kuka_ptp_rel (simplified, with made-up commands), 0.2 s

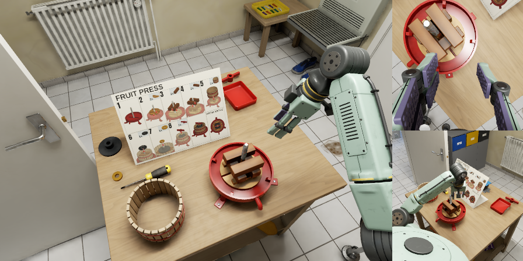R joints -74 112 57 101 -102 -107 -61, 679 161 299, 30 16 -94, 46 -89 0, 51. Torso joints 589. Base. Camera 525 629 857, 45 -41 -80, -71 -70 -4

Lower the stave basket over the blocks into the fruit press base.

PTP_REL {A1 0.02, A2 0.06, A3 -0.04, A4 0.06, A5 -0.03, A6 -0.02, A7 -0.09}
SET_base({forward 9.2, left 17.5, turn_left 0.20})
